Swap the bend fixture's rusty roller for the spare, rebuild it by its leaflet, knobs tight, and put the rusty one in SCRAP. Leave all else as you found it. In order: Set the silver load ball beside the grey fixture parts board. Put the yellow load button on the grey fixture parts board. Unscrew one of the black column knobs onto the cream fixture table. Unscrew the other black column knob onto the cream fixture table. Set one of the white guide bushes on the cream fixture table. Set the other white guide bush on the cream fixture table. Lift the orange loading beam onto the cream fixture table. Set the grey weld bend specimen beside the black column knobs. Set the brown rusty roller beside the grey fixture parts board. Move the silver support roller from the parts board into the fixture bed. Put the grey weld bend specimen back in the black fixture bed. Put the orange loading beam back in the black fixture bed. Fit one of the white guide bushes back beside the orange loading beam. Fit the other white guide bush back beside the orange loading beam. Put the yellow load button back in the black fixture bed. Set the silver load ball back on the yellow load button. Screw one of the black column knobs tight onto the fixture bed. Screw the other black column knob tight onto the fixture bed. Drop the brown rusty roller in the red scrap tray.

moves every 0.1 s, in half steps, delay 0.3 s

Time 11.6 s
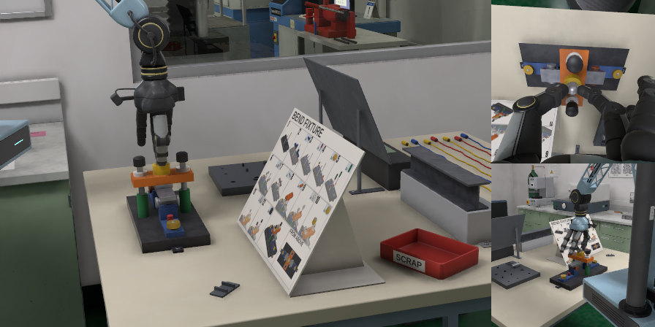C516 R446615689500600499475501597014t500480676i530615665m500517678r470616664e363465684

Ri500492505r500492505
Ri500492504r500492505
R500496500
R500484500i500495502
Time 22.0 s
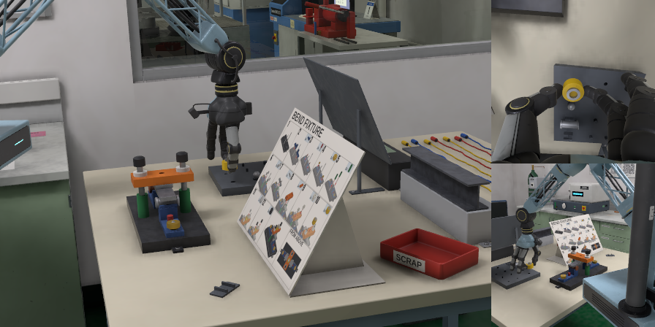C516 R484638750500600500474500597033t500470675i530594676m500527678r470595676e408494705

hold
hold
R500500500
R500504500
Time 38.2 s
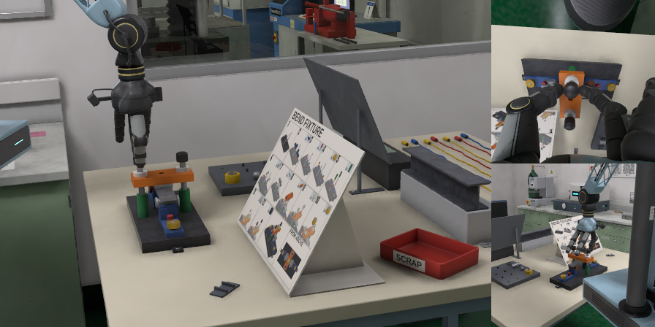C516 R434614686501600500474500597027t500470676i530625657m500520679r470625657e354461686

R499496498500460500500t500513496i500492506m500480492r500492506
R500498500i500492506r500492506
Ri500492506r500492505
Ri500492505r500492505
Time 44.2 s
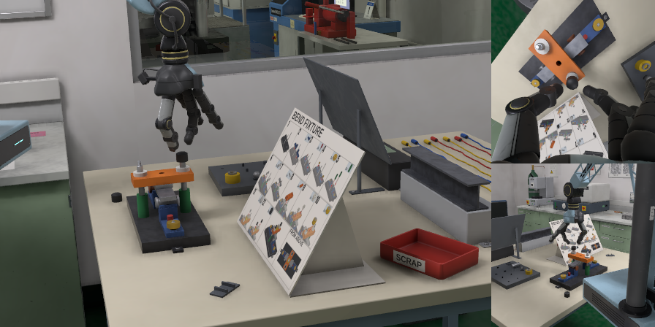C516 R458608693501600500549500587036t500469676i530624657m500529678r470619662e367467686

R500520500t500505500m500494500
Rt500501500m500499500
Rt500513495i500497503m500480492r500504497
Rt500526488i500494505m500461479r500501500
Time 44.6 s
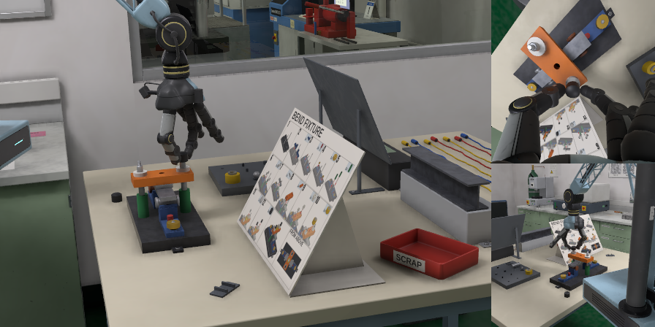C516 R459615692500600500549500587025t500474676i530624657m500523678r470619662e372469684

R500500500500484500500t500535481i500493506m500449467r500496503
R500500500500458500500t500534482i500492506m500450468r500491507
R500498500500438500500t500534483i500492506m500450469r500491506
R500498500500430500500i500492506r500495503
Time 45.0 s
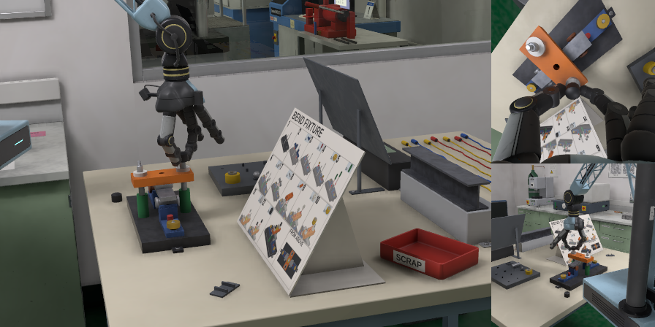C516 R458616692501600500548500588021t500476675i530621660m500521678r470621661e373469684

R500498500500428500500i500492505r500498501
R500498500500428500500i500492505m500452470
R501498502500444500500t500518493i500498501m500473488r500503498
R501496502500472500500t500501500i500505497m500499500r500503498
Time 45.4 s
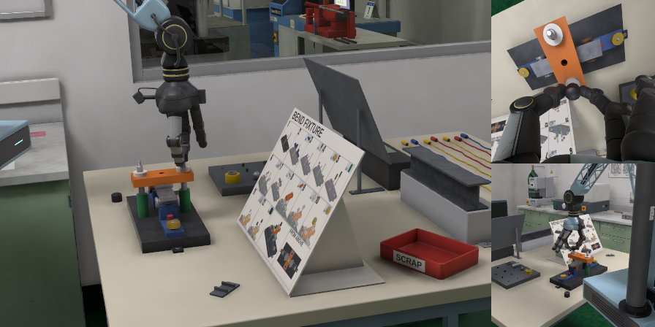C516 R458616692501600500506500600018t500477675i530612667m500519677r470605672e373470681

R501494502t500499500m500500501
R501492502m500500499
R494490487t500500499m500500499
R479488463t500500499i500501499m500501499r500505497
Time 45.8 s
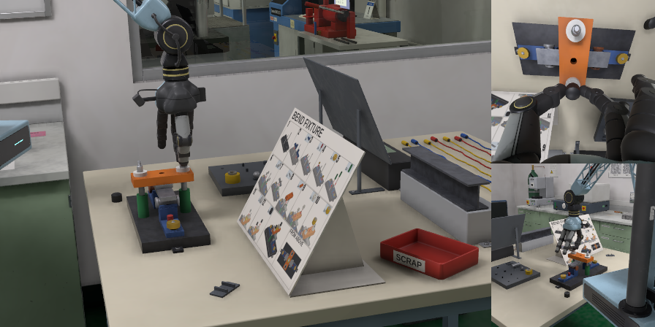C516 R458616692500600500474500597021t500476675i530610668m500521678r470603673e372471677

R469490477m500499499
R470494531t500501500m500494498
R493498559t500501500m500493498
R521500537498500501500t500500501i500505496m500499500r500509494
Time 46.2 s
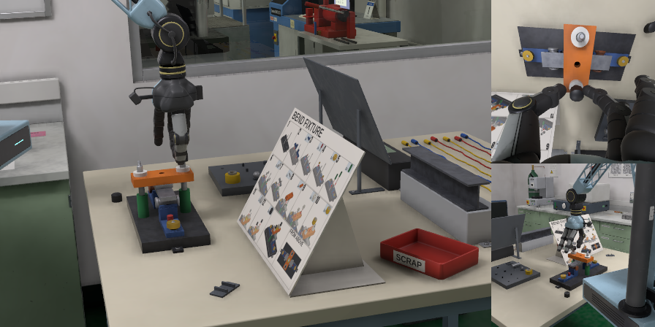C516 R456614688501600500475500597030t500475675i530613666m500529679r470604673e370470676

R544502513i500506496m500502501r500509493
R553504524t500507499r500508494
R542504512t500510498
R527504466t500512497
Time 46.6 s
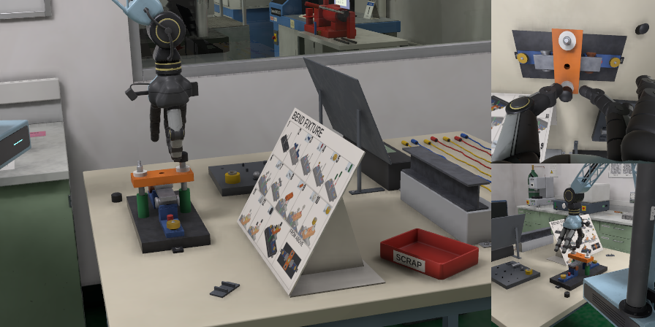C516 R455613694500600499476501597030t500468677i530615664m500522677r470610669e369468679

R508502438t500512497
R478500459t500503499i500502499r500506496
R458500485t500498500i500503498r500506495
R449502480t500496501m500492498r500506495
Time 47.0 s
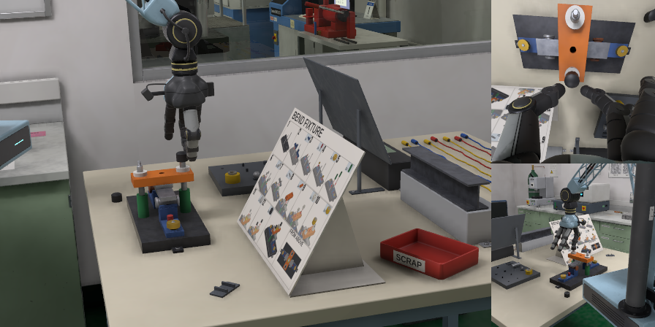C516 R463614692500600499475501597026t500475675i530619662m500524678r470614666e375472677

R458502493i500501499m500490498
R470500541m500488497
R492500562m500490497
R521500537i500501499m500499500r500502498
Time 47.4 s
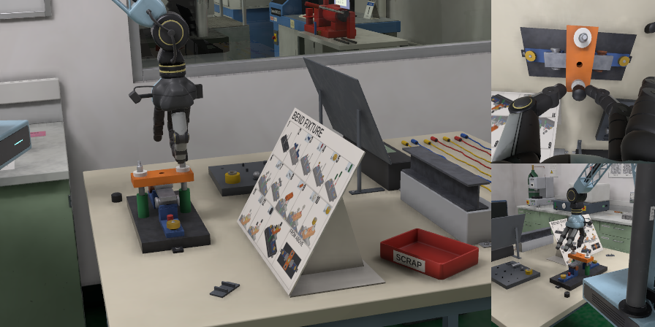C516 R456614687501600500475500597034t500475675i530622660m500532679r470619662e370469676

R544500513i500501499m500503501r500502498
R552502525t500506499r500502498
R541502510t500509499
R528502463t500512498
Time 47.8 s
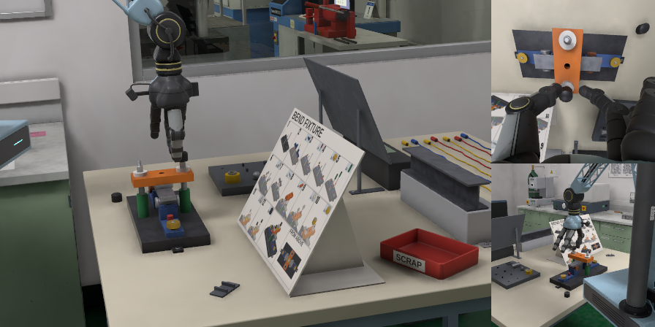C516 R455613694500600499476501597031t500467677i530622659m500521677r470621660e369468679

R508502438t500511497
R478500459t500503499i500501499r500501499
R458500485t500499500
R449502480t500497501m500492499
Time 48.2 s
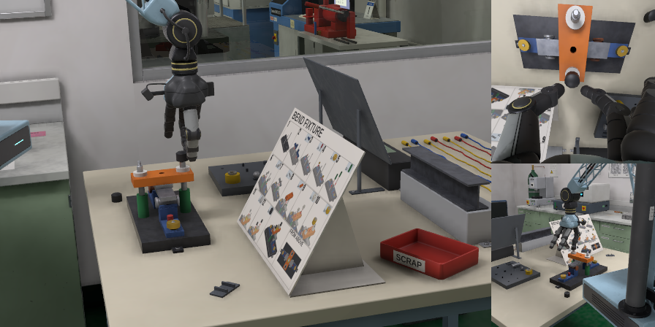C516 R463613692500600499475501597027t500474676i530623658m500524678r470623659e374472677

R458502493m500490498
R470500541m500488498
R492498562m500491498
R521500537m500499500r500501499
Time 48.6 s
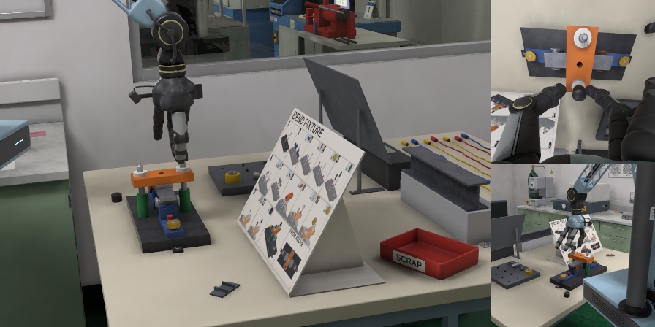C516 R456614687501600500475500597034t500474676i530624657m500532680r470623658e369469676

R544500513m500502500
R552502525t500506499m500503501
R541502510t500509498
R528502463t500512497
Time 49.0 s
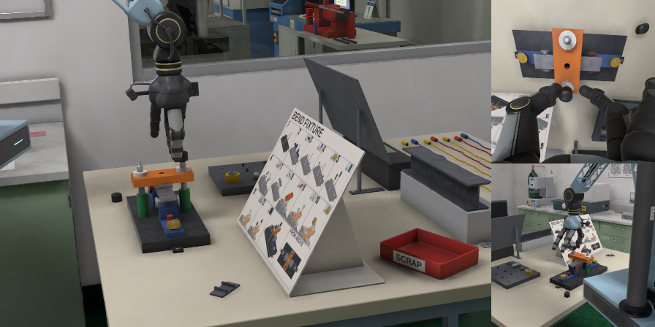C516 R455613694500600499476501597031t500467677i530624657m500522678r470624657e369468679

R508502438t500511497m500501500
R478500459t500503499
R458498485t500499500
R451500478t500497501m500492498
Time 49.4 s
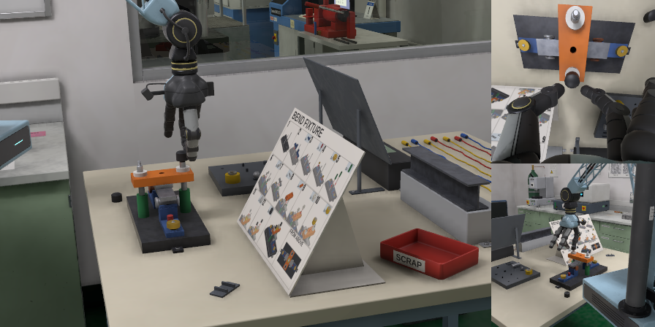C516 R463613692500600499475501597027t500474676i530624657m500524678r470624657e374472677

R459502494m500490498
R470500541m500488497
R492498562
R521500537m500499500
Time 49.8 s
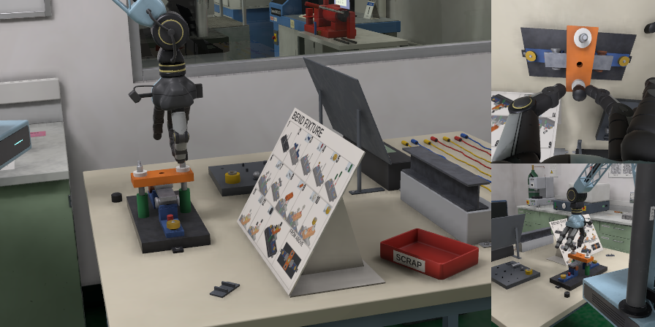C516 R456613687501600500475500597035t500474675i530624657m500532680r470624657e369469676

R544502513m500502501
R552502525t500506499m500503501
R541502510t500509498
R528502463t500512498
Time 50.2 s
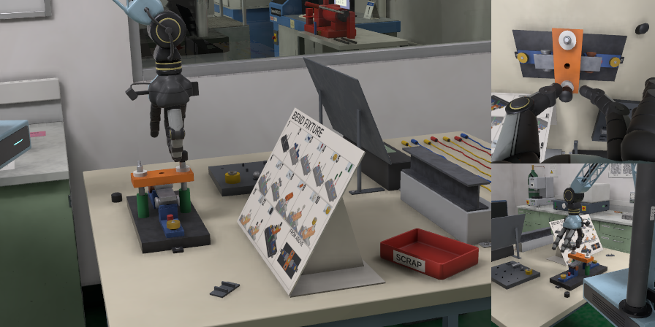C516 R455613694500600499476501597032t500467677i530624657m500522677r470624657e368468679

R508502438t500511498
R478500459t500503499
R466498500t500499500
R470500516m500492498
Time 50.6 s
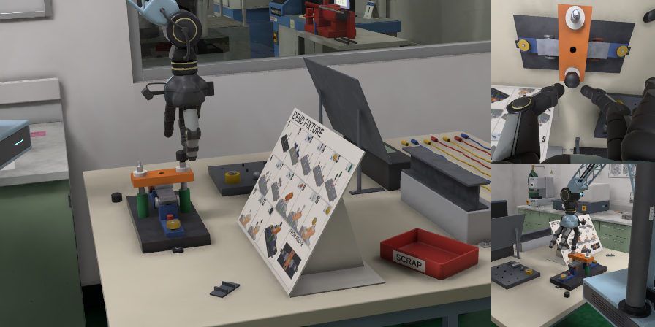C516 R463613692500600499475501597028t500473676i530624657m500525678r470624657e374472677

R489502515m500492498
R498502511t500498501m500494499
R499498506m500498500
Rt500499500m500501500
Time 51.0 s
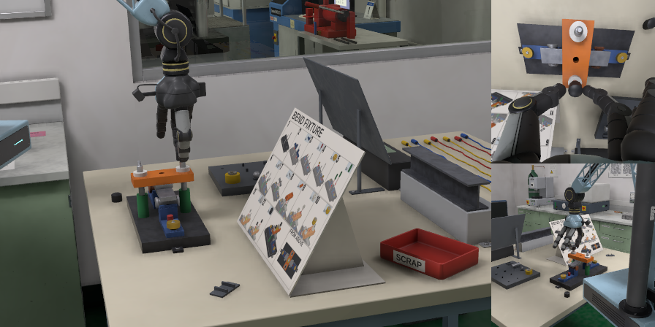C516 R458613691501600500475500597029t500474675i530624657m500527678r470624657e371470677

hold
R492500486
R479498463
R471498479
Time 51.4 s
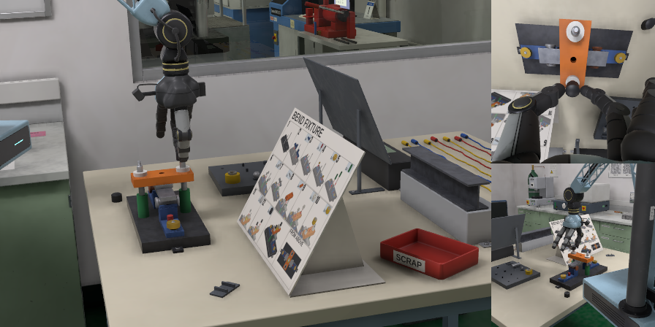C516 R458613692500600500475500597028t500473676i530624657m500524678r470624657e371470678

R473498534m500496500
R494500561
R523500536m500499500
R544500513
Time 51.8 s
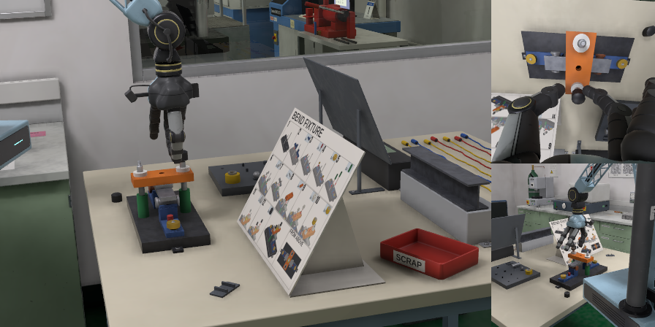C516 R454613689500600500475500597030t500473676i530624657m500526678r470624657e368468677

R553502524t500507499
R542502512t500510498
R528502463t500513498
R508502438t500512497
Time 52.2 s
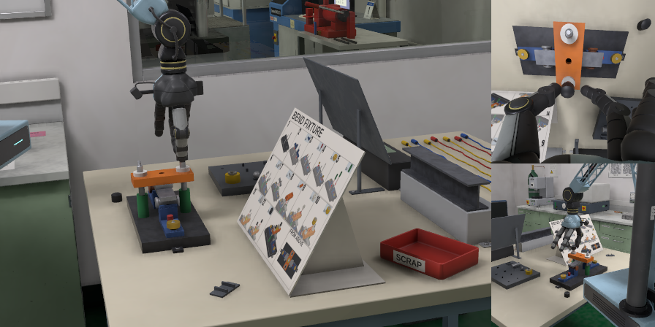C516 R458613695500600500476501597036t500465677i530624657m500525678r470624657e370469679

R478500459t500503499
R458498485t500499500
R451500478t500497501m500493499
R461500493t500497501m500491498
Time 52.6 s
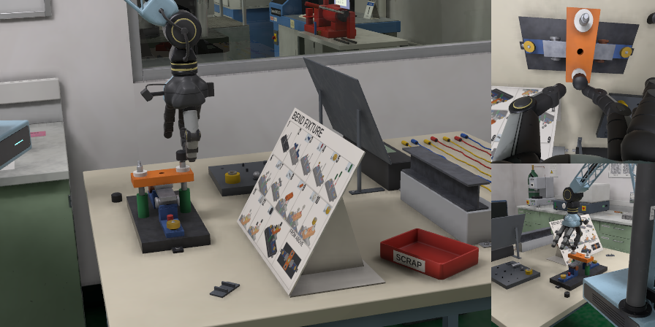C516 R463613690500600500475500597030t500476675i530624657m500530679r470624657e374472676

R471500542m500489498
R492500565m500490498
R521500537m500499500
R544500513500500500500m500502500
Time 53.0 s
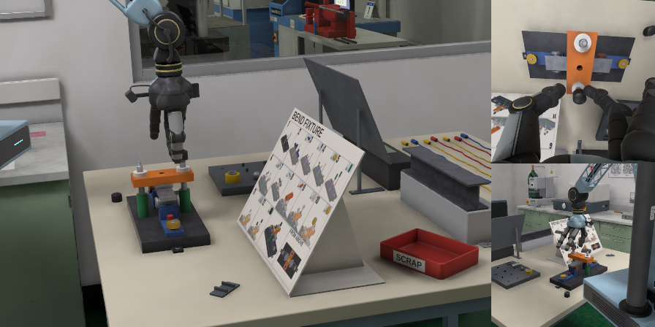C516 R454613689501600500475500597030t500474676i530624657m500527678r470624657e368468677

R552502525t500507499
R541502510t500509498
R528502463t500512497
R508502438t500512497
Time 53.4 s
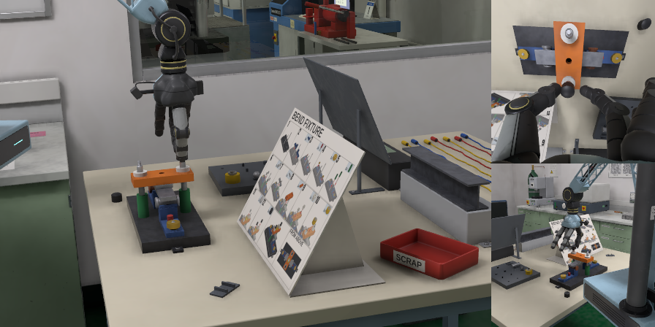C516 R458612695500600499476501597035t500465677i530624657m500523678r470624657e370469679

R478500459t500503499
R458498485t500499501
R452500480t500497501m500493499
R462500495m500491499
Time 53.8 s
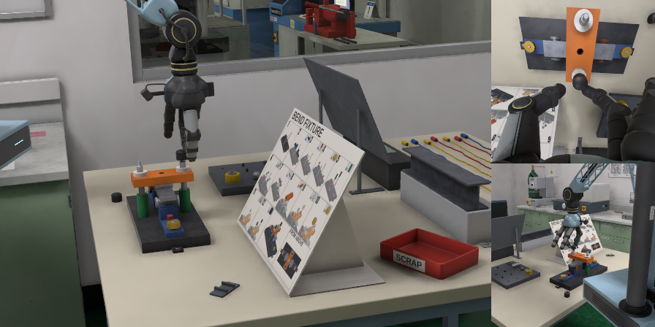C516 R463613690501600500475500597031t500475675i530624657m500529679r470624657e374471676

R473500541m500490498
R492500565
R521500537m500499500
R536502499m500502501
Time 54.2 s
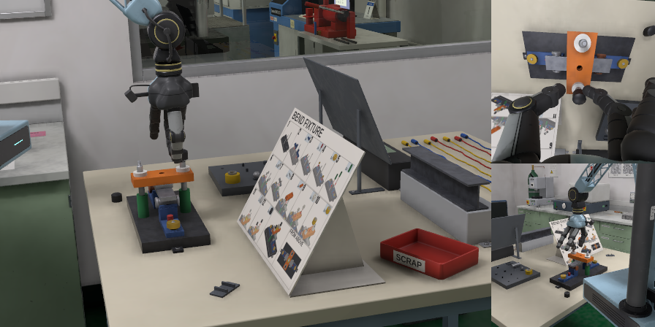C516 R454613689501600500475500597029t500473676i530624657m500526678r470624657e367468677

R530508484t500505499e521514478
R513508484t500502499m500497500
Rm500495500
R499502496t500499500m500495500
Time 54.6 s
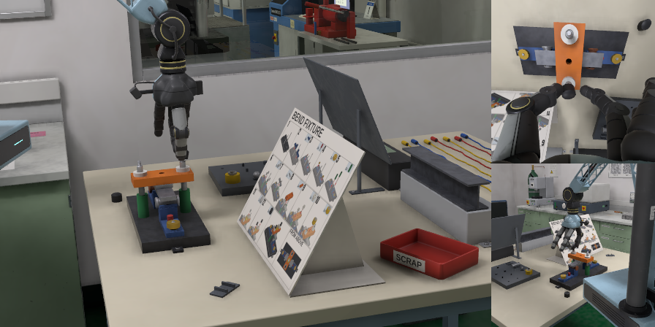C516 R457613694500600499475501597030t500470676i530624657m500524678r470624657e370469679

Rm500495500
R499498498500486500500m500499500
R500496500500460500500t500505499i500498502m500492497r500498502
R500494500500440500500t500510497i500493506m500485494r500494505
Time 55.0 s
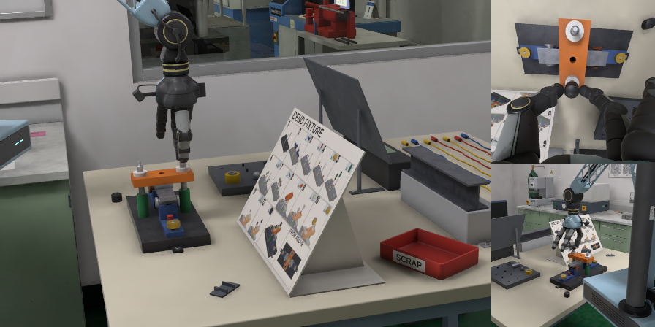C516 R458614693500600499475501597026t500471676i530624657m500520678r470624657e371470677

R499494498500432500500t500514495m500480491r500493506
R500494500500448500500i500492506r500492506
R500496500500474500500t500513496i500492506m500481492r500492506
Ri500492506r500492506
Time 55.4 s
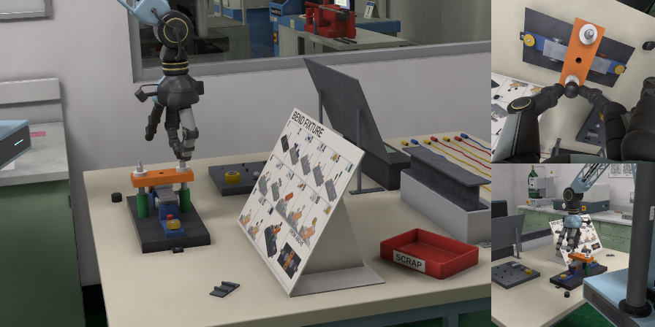C516 R458613693500600499446501584022t500472676i530621660m500518678r470621660e371470675

Ri500492505r500492505
R500500500i500492505r500492505
R500494500i500492505r500492505
R500480500i500492505r500492505
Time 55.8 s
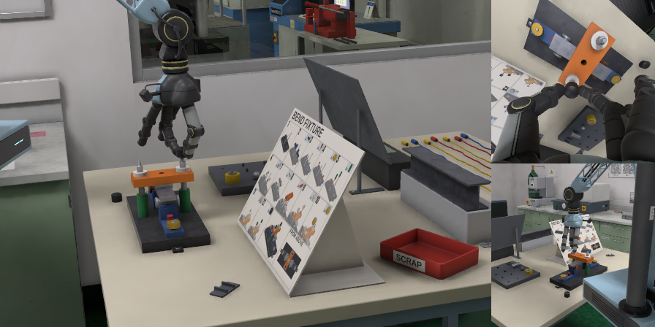C516 R458612692501600499432501573021t500473675i530612667m500518677r470612667e370471672

R492474510500502500500i500493504r500492505
R478480525500506500500r500492504
R462498546500510500500
R447514567500514500500
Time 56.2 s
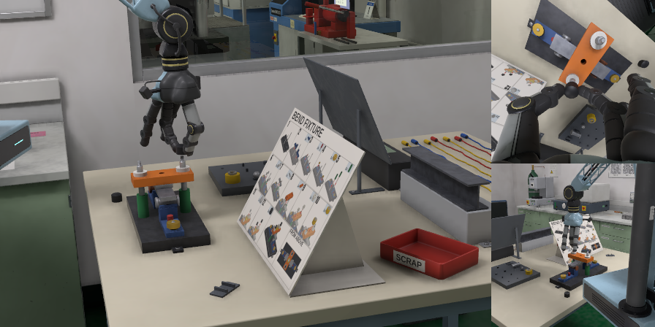C516 R458609692501600499432501574021t500473675i530602673m500518677r470602673e369470673

R434528583500516500500t500513496i500498501r500498501
R428536589500518500500
R427542591501518502500
R427546591501518502500
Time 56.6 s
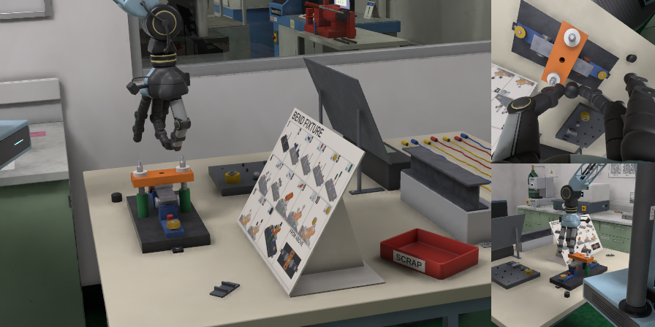C516 R449610703501600499439501579021t500473675i530599675m500518677r470596676e365467678

R428550589500518500500
R428552589500518500500
R432550584503516500500
R436548576503516500500e529510534
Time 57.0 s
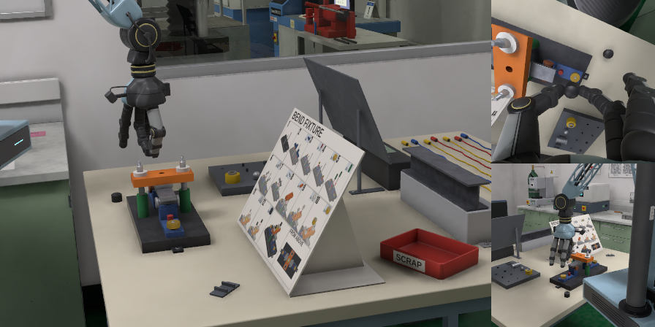C516 R434619722501600499450501586021t500473675i530597676m500518677r470595676e364465688

R439548573500516500500e537516528
R441550573500514500500e548524520
R441554573501514502500e560530519
R443558569503514500500e567536526
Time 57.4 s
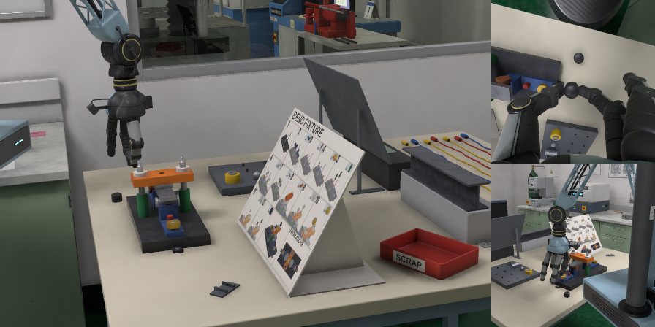C516 R420630740501600499461501592021t500473675i530597676m500518677r470595676e368466697

R447562567502514499500e568540538
R458556552500512500500e557538543
R475548530t500511497m500484494e540528543
R491538511503502500500t500505499m500493498
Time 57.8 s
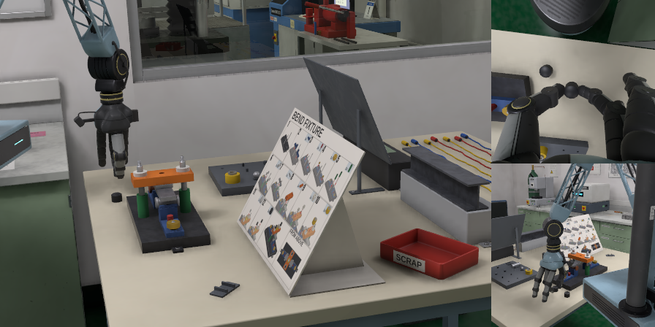C516 R408642755501600499470501595021t500473675i530597676m500518677r470595676e380472703

R497528502t500499500m500500501
R499516498m500501500
Rt500499500
Rt500499500m500501500
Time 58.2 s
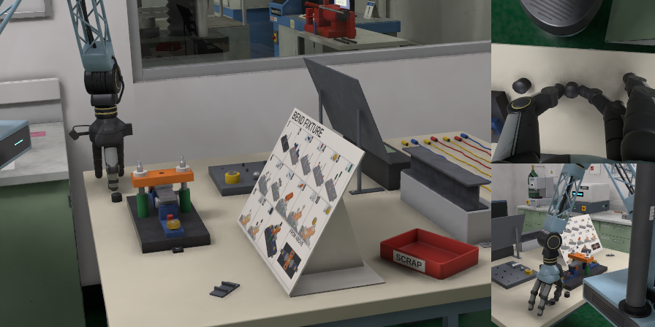C516 R403652761500600499474501597022t500473675i530597676m500518678r470595676e389478712

R500504500t500498500m500503500
Rt500493500i500506497m500508500r500507497
R500502500t500492501i500516491m500512501r500517491
R500486500t500491501i500516490m500513501r500519489
R502464499t500491501i500513491m500512501r500515490
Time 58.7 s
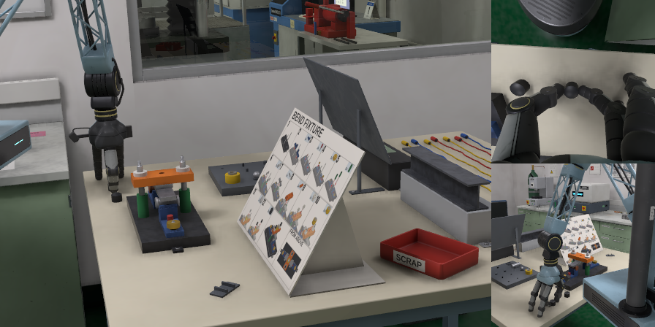C516 R403652761501600500474501597024t500471675i530597676m500519677r470595676e390479713

R500448500t500498501i500506495m500504501r500512491
R499446498t500502500i500507494m500498500r500511491
R500464500t500505500i500508494
Rt500505500i500507495
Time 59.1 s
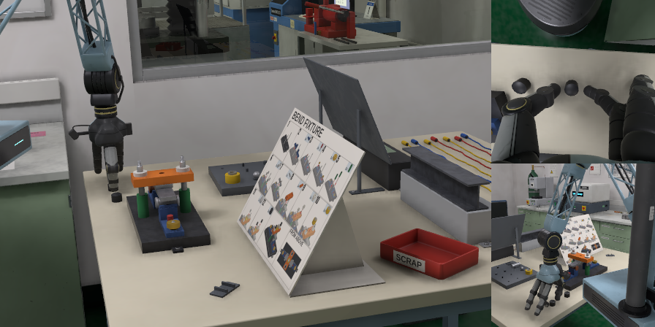C516 R403649761501600500474501597045t500464676i530611668m500532678r470613666e388477710

Ri500506495
R500500500i500505496m500499500r500501499
Ri500506495r500501499
Rt500495502m500505502
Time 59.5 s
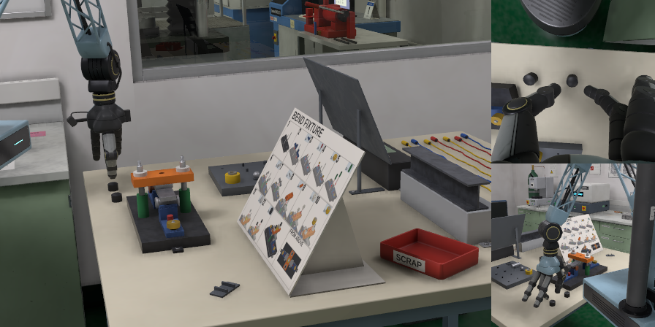C516 R403642761501600500474500597041t500466676i530616665m500531678r470623658e382473705

Rt500476506i500503497m500523505
Rt500458505i500502498m500544504
Rt500447498i500502498m500552498
Rt500459495i500504496m500540495
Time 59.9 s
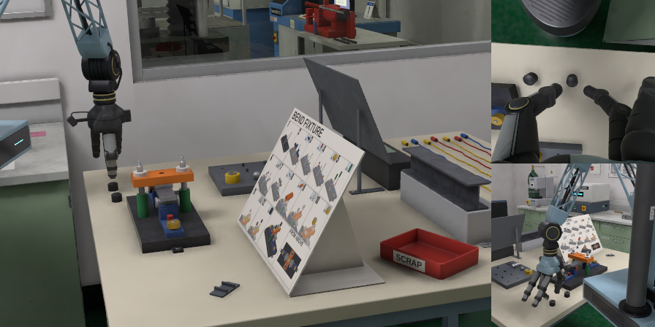C516 R403642761501600500474500597040t500467676i530622659m500531678r470624657e382473705

hold
Rt500487496
Ri500503497
Rt500498499m500500499
